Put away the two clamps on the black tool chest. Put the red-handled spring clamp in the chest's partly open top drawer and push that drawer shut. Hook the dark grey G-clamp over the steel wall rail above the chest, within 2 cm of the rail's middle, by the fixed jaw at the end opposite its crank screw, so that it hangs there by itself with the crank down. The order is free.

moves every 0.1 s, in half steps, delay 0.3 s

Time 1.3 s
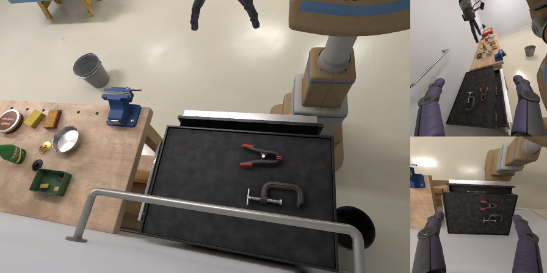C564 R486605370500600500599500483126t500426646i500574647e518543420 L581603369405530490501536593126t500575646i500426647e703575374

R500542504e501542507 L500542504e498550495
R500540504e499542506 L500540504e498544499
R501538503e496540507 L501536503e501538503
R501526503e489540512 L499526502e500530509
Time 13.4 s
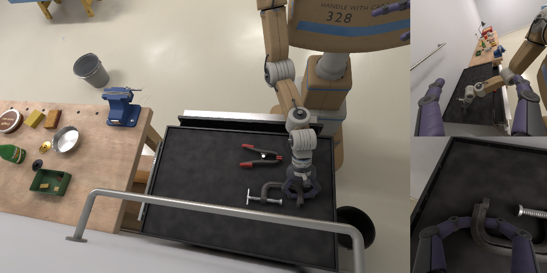C564 R534731290498579439400500503015t500482629i500513630e526685394 L581620368405529490501536593126t500575646i500426647e703597371

Rt500511495i500483491
Rt500508496i500487493
Rt500510496i500485492
Rt500509496
Rt500506498i500490496
R498494504
R495482504
R492468502i500490495
R489456503t500507496i500488493
R489452503t500509496i500486492
R488448505t500510495i500484490
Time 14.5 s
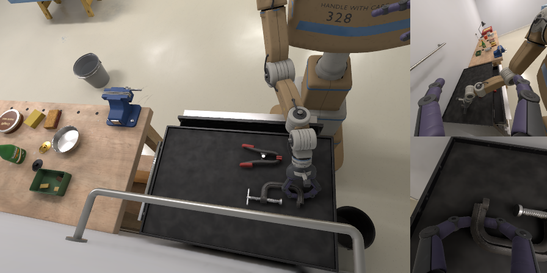C564 R534730290498579439400500503015t500482630i500514630e526685394 L581620368405529490501536593126t500575646i500426647e703597371

R485442506498500499500t500511494i500482488
R483438507498502499500t500508495i500486491
R476432507498504499500t500506496
R463424509496506500500
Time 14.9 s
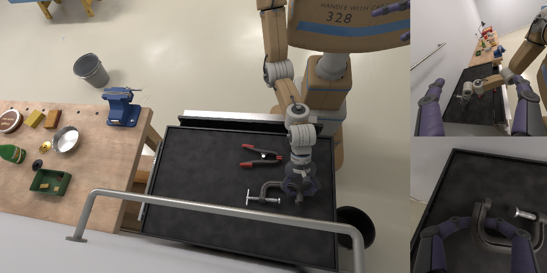C564 R532722290498579438400500503005t500486628i500508628e525685394 L581620368405529490501536593126t500575646i500426647e703597371

R449418511491508500500t500510496i500486492
R439422512487510502500t500510497i500485492
R433428514486512501500t500510496i500484491
R438442514486510501500t500511494i500483488
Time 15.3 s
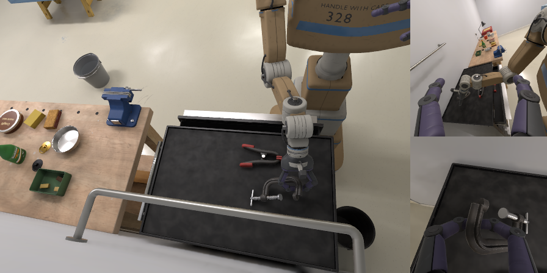C564 R527709291497577437400501505000t500491625i500502625e523684393 L581620368405529490501536593126t500575646i500426647e703597371

R443450512486508501500t500512493i500482487
R447452510485506503500
R443440505482506504500t500512493i500481487
R441422500482506504500t500513492i500481486
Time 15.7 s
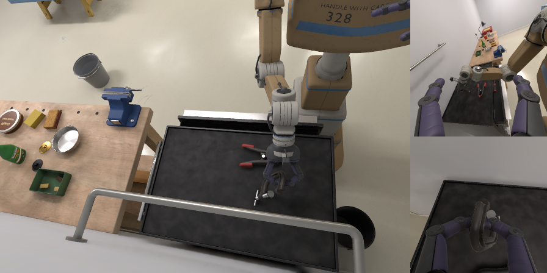C564 R514695293492571430401501512000t500492627i500502628e518685394 L581620368405529490501536593126t500575646i500426647e703597371

R446410495482504504500i500480486
R467436498i500480485
R488468500t500513491
hold
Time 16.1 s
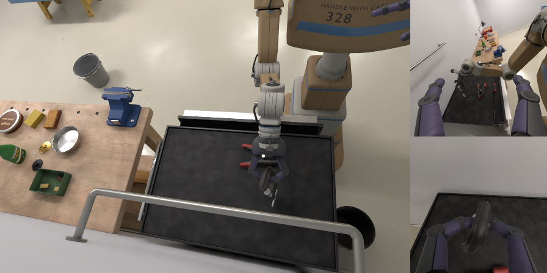C564 R503683293488562423401501516000t500492628i500502629e515685395 L581620368405529490501536593126t500575646i500426647e703597371

Rt500511493i500482487
R500496504t500508496i500487492
Rt500507497i500490494
Rt500508495i500488492
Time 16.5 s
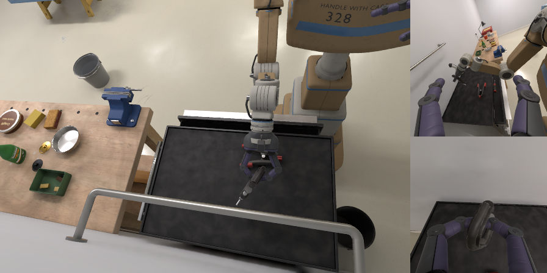C564 R499676293487559420401501517000t500492629i500503629e514683393 L581620368405529490501536593126t500575646i500426647e703597371

Rt500510493i500485489
Rt500512492i500483487
Rt500513491i500481485
R501492503t500512492i500482487
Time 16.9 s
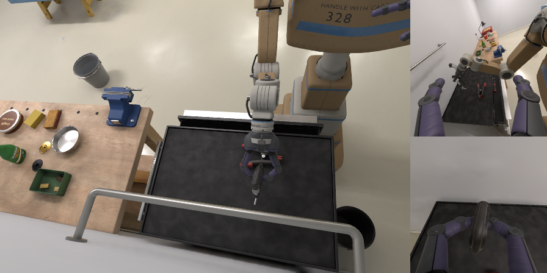C564 R499676293487559420401501517000t500492630i500503630e514683393 L581620368405529490501536593126t500575646i500426647e703597371

R496478500497500501500t500508495i500488492
R488460498495500502500i500487491
R478438495490500501500t500510493i500485489
R473422492488500500500t500512492i500483487
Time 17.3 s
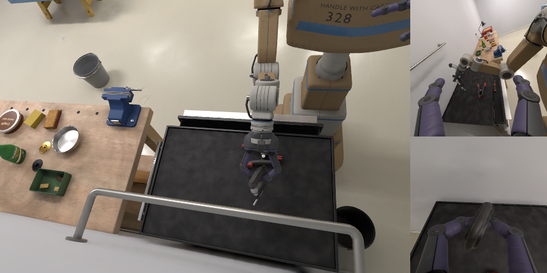C564 R499676293487559420401501517000t500493630i500503630e514683393 L581620368405529490501536593126t500575646i500426647e703597371

R467408489487500502500t500513491i500481485
R466398488486500504500t500514490i500479483
R463392489485500503500t500513491i500481485
R463394489483500502500t500514490i500479483
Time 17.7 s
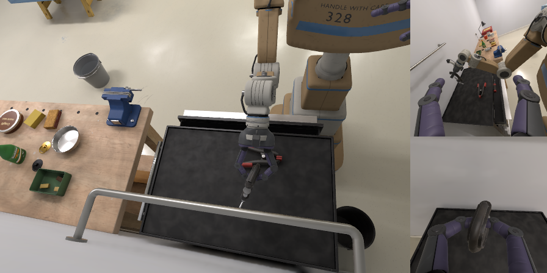C564 R495665291487554417401501517000t500492630i500503630e514679389 L581620368405529490501536593126t500575646i500426647e703597371

R463394489485502503500
R463398489485502503500
R461396488484502505500
R463398489484500505500
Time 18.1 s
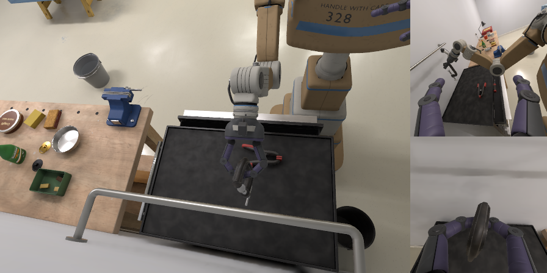C564 R487645287486545412401501516000t500493630i500503630e513669381 L581620368405529490501536593126t500575646i500426647e703597371

R466406491485500503500
R474418493487500502500
R480436496490500501500
R487456499
